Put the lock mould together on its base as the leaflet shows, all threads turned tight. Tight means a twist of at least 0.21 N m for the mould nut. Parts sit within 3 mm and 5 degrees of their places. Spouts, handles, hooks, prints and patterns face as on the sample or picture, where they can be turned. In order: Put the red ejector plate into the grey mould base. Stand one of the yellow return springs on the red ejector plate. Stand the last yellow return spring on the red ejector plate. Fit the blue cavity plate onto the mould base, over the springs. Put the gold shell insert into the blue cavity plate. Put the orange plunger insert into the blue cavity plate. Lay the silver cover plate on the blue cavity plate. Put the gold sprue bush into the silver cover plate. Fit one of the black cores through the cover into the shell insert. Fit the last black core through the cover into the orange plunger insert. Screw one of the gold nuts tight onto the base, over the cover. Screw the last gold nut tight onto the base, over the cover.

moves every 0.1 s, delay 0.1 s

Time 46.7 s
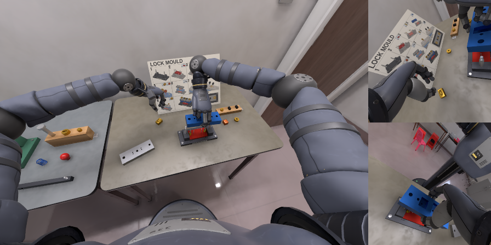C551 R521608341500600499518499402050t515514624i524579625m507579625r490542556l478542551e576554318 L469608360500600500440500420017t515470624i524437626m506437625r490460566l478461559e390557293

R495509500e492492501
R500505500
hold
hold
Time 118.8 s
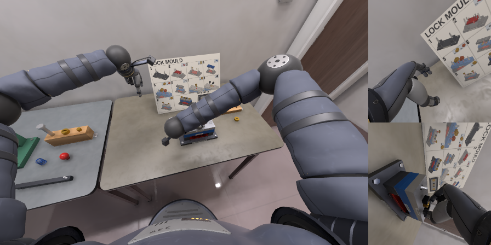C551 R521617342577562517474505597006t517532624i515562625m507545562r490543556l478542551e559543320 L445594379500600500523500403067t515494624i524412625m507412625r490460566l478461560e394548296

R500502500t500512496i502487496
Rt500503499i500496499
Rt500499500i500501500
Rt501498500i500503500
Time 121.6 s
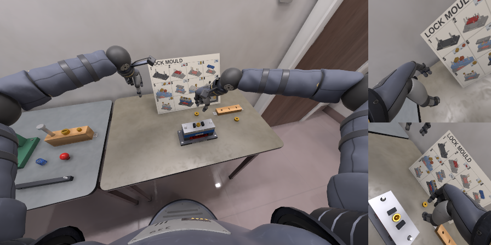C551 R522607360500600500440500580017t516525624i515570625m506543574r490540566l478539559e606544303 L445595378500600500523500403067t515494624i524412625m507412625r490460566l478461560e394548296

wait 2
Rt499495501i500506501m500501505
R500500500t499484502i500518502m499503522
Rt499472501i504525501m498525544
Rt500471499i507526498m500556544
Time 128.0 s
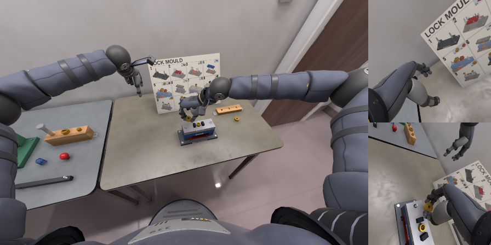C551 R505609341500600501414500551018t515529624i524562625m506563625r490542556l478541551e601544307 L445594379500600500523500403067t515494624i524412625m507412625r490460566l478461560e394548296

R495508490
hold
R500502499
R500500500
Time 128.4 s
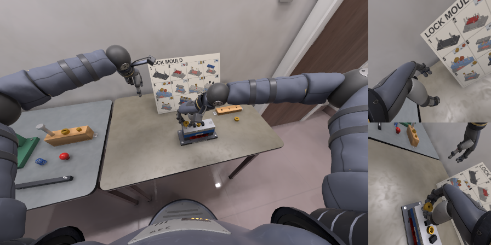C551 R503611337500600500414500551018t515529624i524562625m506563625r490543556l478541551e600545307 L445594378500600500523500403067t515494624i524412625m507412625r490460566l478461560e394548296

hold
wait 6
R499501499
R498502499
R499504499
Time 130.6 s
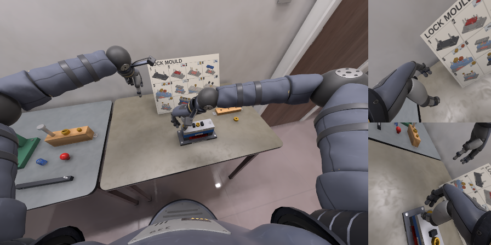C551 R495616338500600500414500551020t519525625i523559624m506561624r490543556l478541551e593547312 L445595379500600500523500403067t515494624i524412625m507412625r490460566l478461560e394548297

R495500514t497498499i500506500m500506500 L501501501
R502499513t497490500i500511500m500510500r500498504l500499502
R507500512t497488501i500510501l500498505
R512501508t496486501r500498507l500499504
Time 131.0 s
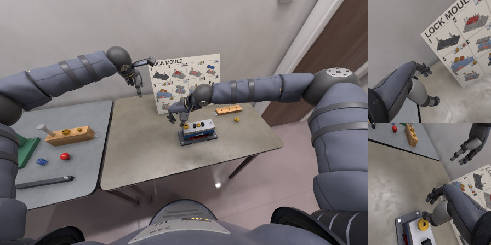C551 R493616343500600500414500551030t517526623i523570625m506572625r490542558l478541552e590548313 L445595379500600500523500403067t515494624i524412625m507412625r490460566l478461560e394548296

R515502503t496486501r500500504
R516503496t496484501r500500504l501500502
R514503489t499483501r500500502
R507502485t503486501r500500502l500500502
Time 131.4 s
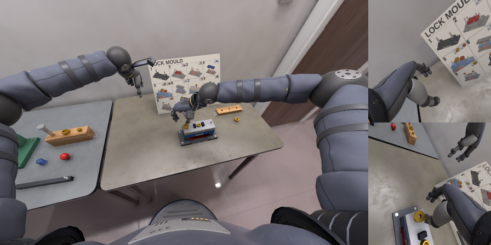C551 R498616344500600500414500551043t510517624i523575626m506575625r490541564l479540556e594548311 L445595378500600500523500403067t515494624i524412625m507412625r490460566l478461560e394548296

R500500485t505493501r500500502l500500502
R494500489t503505500e497495501
R490500493t502509500r500499501e491496504
R487500498t501509500l500500501
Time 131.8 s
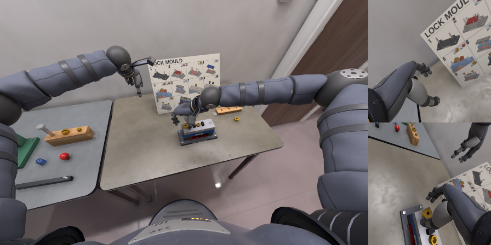C551 R498616339500600500414500551051t514509624i523575626m506575625r490541566l478540559e595546310 L445594379500600500523500403067t515494624i524412625m507412625r490460566l478461560e394548296

R487499503t501511500
R489499509t500513500
R493499514t498515499l501499500
R500500516t495513498
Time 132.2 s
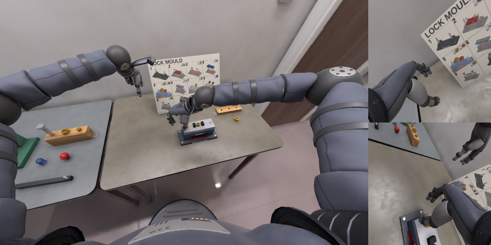C551 R493616340500600500414500552045t521514625i523575626m506575625r490540566l478540559e591547313 L445594379500600500523500403067t515494624i524412625m507412625r490460566l478461560e394548297

R508500516t492509498
R513501510t492502499
R515501504t493496501
R514501496t496493501
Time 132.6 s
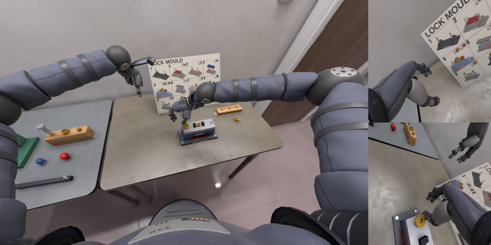C551 R496615344500600500414500552031t514529622i523575626m506575625r490540566l479539559e591547312 L445594379500600500523500403067t515494624i524412625m507412625r490460566l478461560e394548296

R511501491t499490502
R506501487t502487502
R501501485t505487502
R494500486t508490502
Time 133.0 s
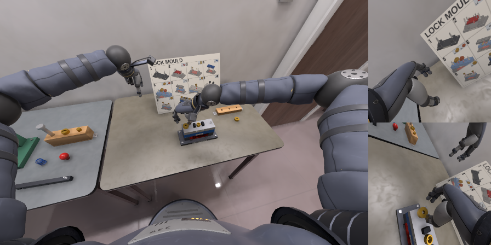C551 R499616341500600501414500551040t506520623i523575626m506575625r490540566l479539559e596547310 L445594378500600500523500403067t515494624i524412625m507412625r490460566l478461560e394548296

R488499490t511496501e492497504
R484500496t510501501
R485500503t508506500
R489499509t505510500
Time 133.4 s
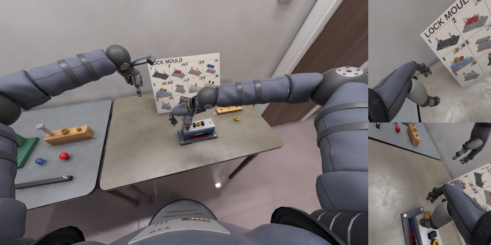C551 R495616338500600500414500551052t517507625i523575626m506575625r490540566l479539559e593546312 L445594379500600500523500403067t515494624i524412625m507412625r490460566l478461560e394548297

R494499513t501512499
R500499515t497512499
R507500515t495510499
R513501511t490505500
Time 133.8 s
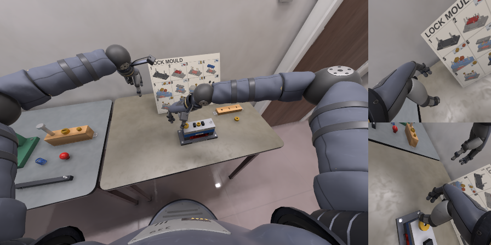C551 R493615343500600500414500551039t525521624i523575626m506575625r490540566l479539559e590547313 L445594379500600500523500403067t515494624i524412625m507412625r490460566l478461560e394548297

R516501505t491499501
R516502498t489493501
R513502491t491487502
R507503486t494483502
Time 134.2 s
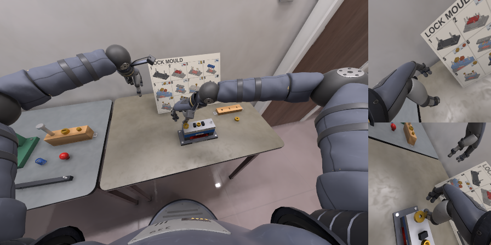C551 R498615344500600501414499552027t513533622i523575626m506575625r490540566l479539559e594547311 L445594379500600500523500403067t515494624i524412625m507412625r490460566l478461560e394548296

R502502484t500480503
R495502485t505483502e496498502
R488500490t510490501
R485500497t511497501
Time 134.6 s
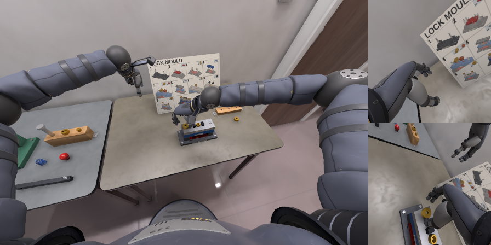C551 R498617339500600500414500551050t506510624i523575626m506575625r490540566l479539559e595548310 L445595379500600500523500403067t515494624i524412625m507412625r490460566l478461560e393548296

R486501503t511504501
R489500509t508510500
R494499513t504514500
R500499514t498516499
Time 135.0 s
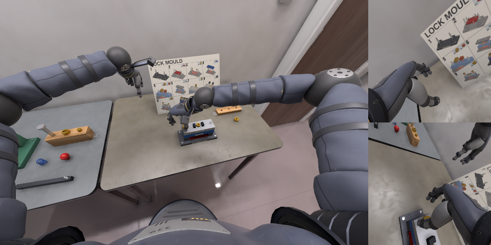C551 R493617340500600500414500551055t523505624i523575626m506575625r490540566l479539559e591548313 L445595379500600500523500403067t515494624i524412625m507412625r490460566l478461560e394548297

R506500515t496516499
R513500512t490512499
R517501507t487505500
R516502498t486496501
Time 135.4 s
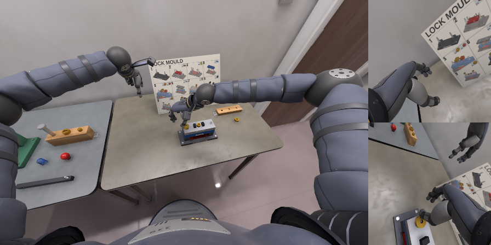C551 R496616344500600500414500552030t524530622i523575626m506575625r490540566l479539559e592548312 L445595379500600500523500403067t515494624i524412625m507412625r490460566l478461560e394548296

R513503492t489490502
R508503492t493485503
Rt499482503
Rt503483503
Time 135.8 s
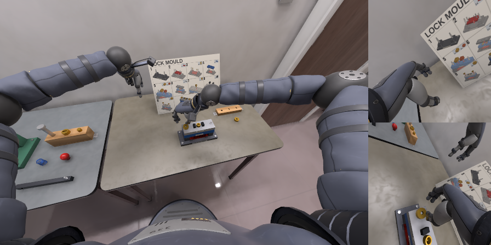C551 R499616343500600501414500551033t507527623i523575626m506575625r490540566l479539559e595548310 L445595379500600500523500403067t515494624i524412625m507412625r490460566l478461560e394548296

Rt506487502
Rt507493501
Rt506498500
Rt504501500
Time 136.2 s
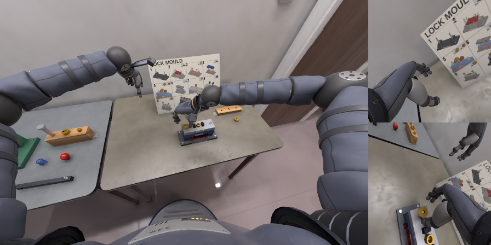C551 R499617342500600500414500551049t513511625i523575626m506575625r490540566l479539559e596548310 L445595379500600500523500403067t515494624i524412625m507412625r490460566l478461560e394548296

Rt504503500
Rt503505500
Rt503506500
R499500499t503507500
R498499494t503508499
R496499489t503509499e499497500
R492499489t504509499e495495502
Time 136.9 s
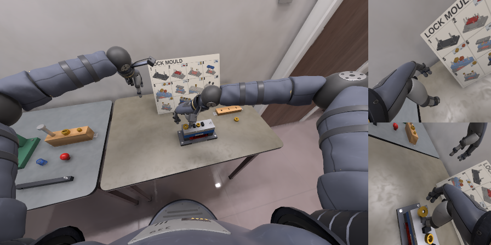C551 R500617341500600500414500551047t513513625i523575626m506575625r490540566l479539559e596548310 L445595379500600500523500403067t515494624i524412625m507412625r490460566l478461560e394548296

R487498492t505510499e490499505
R484498497t505511499e489500506
R485499504t503513499
R490500511t500512499
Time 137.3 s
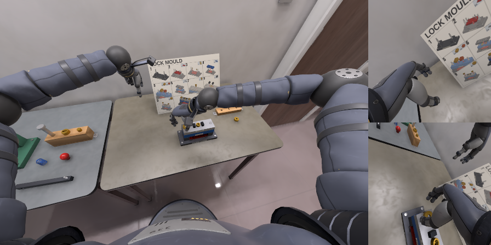C551 R495616338500600500414500551046t518514624i523575626m506575625r490540566l479539559e593547312 L445594379500600500523500403067t515494624i524412625m507412625r490460566l478461560e394548297

R496500515t497509499
R502500514t496503500
R508500511t495499500
R511500506t496496501
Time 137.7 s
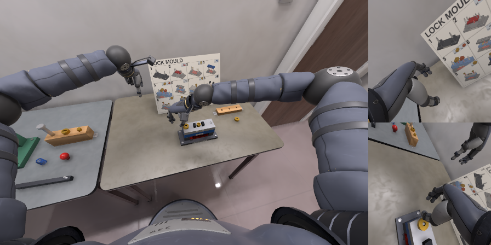C551 R493616343500600500414500551033t518527623i523575626m506575625r490540566l479539559e590547313 L445594379500600500523500403067t515494624i524412625m507412625r490460566l478461560e394548296

R513501502t496493501
R513501495t497490501
R511501490t499488501
R505501486t502486502
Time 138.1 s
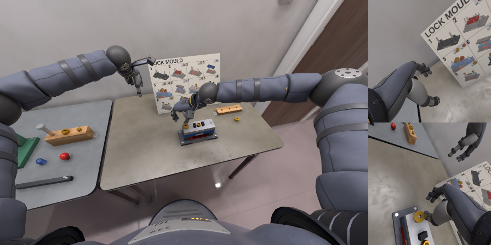C551 R498616344500600501414500551032t512528623i523575626m506575625r490540566l479539559e594547311 L445595379500600500523500403067t515494624i524412625m507412625r490460566l478461560e394548296

R499501484t505488502
R492500485t508493501
R487500490t509498501e490498505
R485500497t508503500
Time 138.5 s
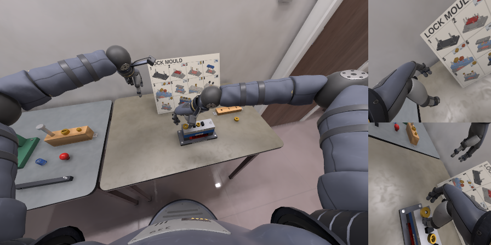C551 R498616339500600500414500551049t511511624i523575626m506575625r490540566l479539559e595547310 L445594379500600500523500403067t515494624i524412625m507412625r490460566l478461560e393548296

R486500503t506507500
R489500509t503510500
R494499513t499512500
R501499514t496513499
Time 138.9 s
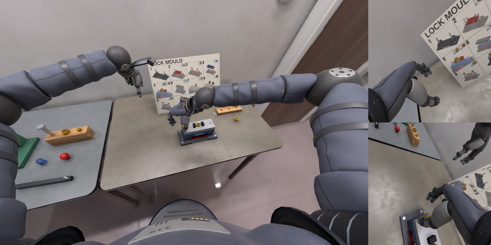C551 R493617340500600500414500551052t523508625i523575626m506575625r490540566l479539559e591547313 L445595379500600500523500403067t515494624i524412625m507412625r490460566l478461560e394548297

R507499515t491514499
R511500512t488516499
R514500509t484515499
R515500505t479514499
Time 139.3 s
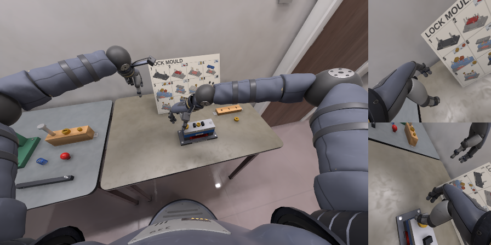C551 R495617343500600499415500552046t533514624i523575626m506575625r490540566l479539559e592548313 L445594379500600500523500403067t515494624i524412625m507412625r490460566l478461560e394548297

R514500502t475511499
R511500504t473507499
Rt472502499
Rt470499498
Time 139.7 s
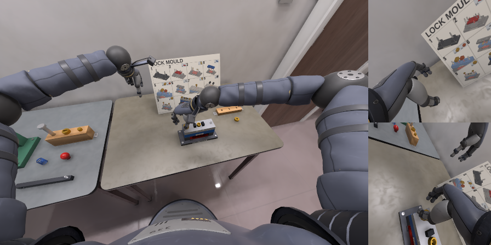C551 R498617341499600500414500552033t532527623i523575626m506575625r490540566l479539559e596548311 L445594379500600500523500403067t515494624i524412625m507412625r490460566l478461560e394548297

Rt468497498
Rt468495498
Rt468494498 L502501502
Rt469492498
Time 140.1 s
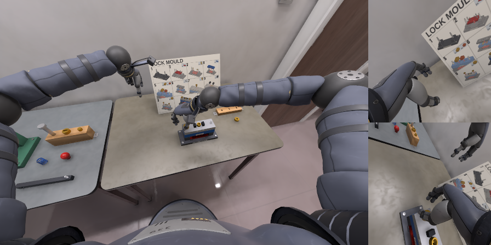C551 R498617340499600499414500552034t528526623i523575626m506575625r490540566l479539559e596548311 L445594379500600500523500403067t515494624i524412625m507412625r490460566l478461560e395548297

Rt469491498
Rt467490498
Rt465490497
R511501511t466488497
R517501512t466488497
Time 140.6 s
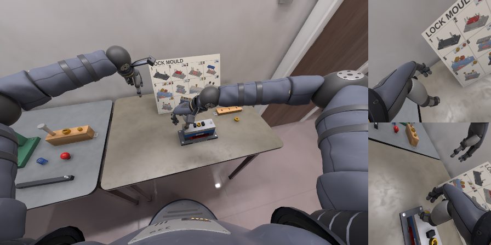C551 R498616340499600499415500552037t527523623i523575626m506575625r490540566l479539559e596548311 L445594379500600500523500403067t515494624i524412625m507412625r490460566l478461560e395548297

R522502512t466488497
R514500504t474500495e510494494
R505500491t504501501i500495499m500496500e504495497
R503497489t510503502
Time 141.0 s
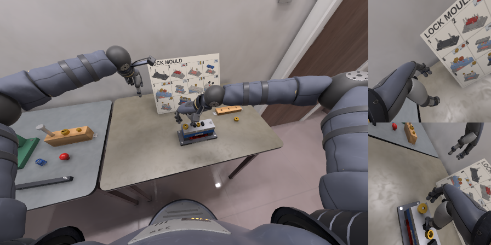C551 R502616341499600500415499552042t503518622i523575626m506575625r490540566l479539559e598547308 L445595378500600500523500403067t515494624i524412625m507412625r490460566l478461560e393548296

R502495490500497500500t513502503i500496500m500496500 L500499499
R501496494500486500500t509504501e500492499
R500498498499474500500t504504500 L501500501
R499499500500469500500t502507499i500497499m500497499r500501499e498512502
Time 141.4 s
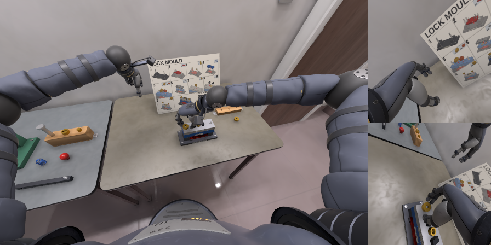C551 R503615337500600500410500544035t513520624i523570625m506571625r490540566l479539559e599545308 L445594378500600500523500403067t515494624i524412625m507412625r490460566l478461560e393548296

R499500500500467500500t501503500i501500500m500499500r500501500e499531503 L500500500
R501500500500465500500t501506499i500497499m500497499r500500499
R501500500500463500500t500499501i500501501m500501501r500500501
R499500499500461500500
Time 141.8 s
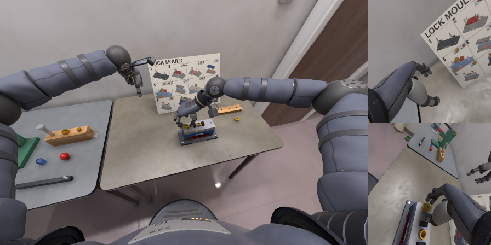C551 R503615338500600500400500496028t515526624i524569625m506569625r490540566l479539559e598554309 L445594378500600500523500403067t515494624i524412625m507412625r490460566l478461560e394548296

R499500499500460500500
R499500500500460500500t500499500e469508513
R500500500500460500500 L500500500
R500500500500466501500
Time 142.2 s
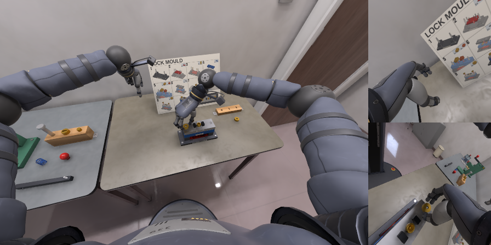C551 R503614337500600500420500440030t515524625i524570626m506570625r490540566l479539559e587560314 L445594378500600500523500403067t515494624i524412625m507412625r490460566l478461560e394548296

R500502500498481502500e483503505
R501504501496494503500
R502504501495499503500
R501504501495500503500
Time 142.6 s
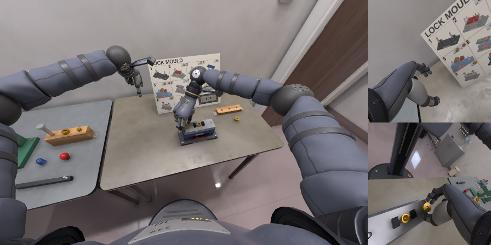C551 R503615337497600496443495418030t515524624i524570626m506570625r490540566l479539559e579562317 L445595379500600500523500403067t515494624i524412625m507412625r490460566l478461560e394548296

hold
hold
hold
hold
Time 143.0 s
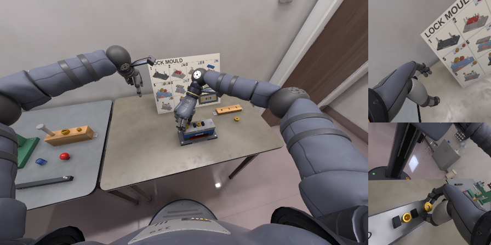C551 R503616338494599492443490418030t515524624i524570626m506570625r490540566l479539559e578564317 L445594379500600500523500403067t515494624i524412625m507412625r490460566l478461560e394548296

Rt500505500i500493500m500495500
hold
Rt500505500i500493499m500495500
Rt499500500i500497499m500495500
Rt500502499i500496499m500499499
Rt501512497i499493498m500495498r500500498l500501499
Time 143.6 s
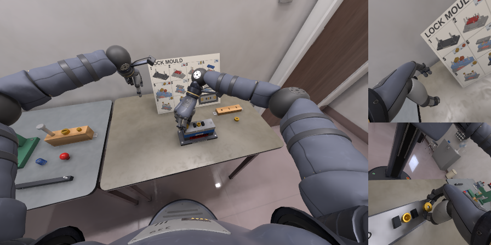C551 R503616337494600492443490418022t515527625i524563626m506564626r490540566l479539559e578564317 L445594379500600500523500403067t515494624i524412625m507412625r490460566l478461560e394548296

Rt502521494i498490497m500492496r500500497l500500497
Rt502524492i498488496m500490495
Rr500500497l501500497
Ri498487496m499489496r500500497
R500499499500505500500l501501498
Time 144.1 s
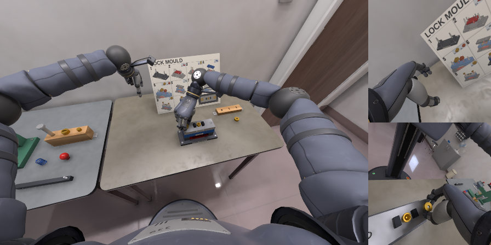C551 R503616338494600492443490418019t515530624i524563625m506564625r490540563l479539556e578564317 L445594379500600500523500403067t515494624i524412625m507412625r490460566l478461560e394548296

R500499499500520500500r500500497l500500498
R500500499500534500500e535498488
R501500499500539501500t502518495i498490497m501492497r500500497l500500498
R500500499500539501500t503515495i498491497m501494497l500501498e536493484
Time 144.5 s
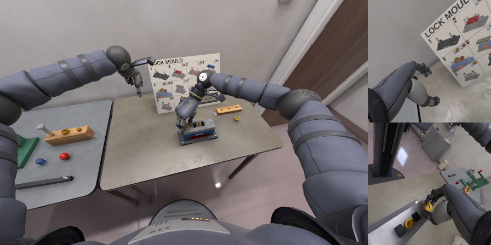C551 R503616337493600494423491437018t514530624i525562626m505563625r491540560l479539554e587563314 L445594379500600500523500403067t515494624i524412625m507412625r490460566l478461560e394548296

R500500499500539500500t503517495i498490497m501492497r499501498
R500500499500538500500t504518495l500501499
R500500500500534500500t504516495m500492497l500501499e517477491
R500500500500531500500t504517495i497490497r500501499
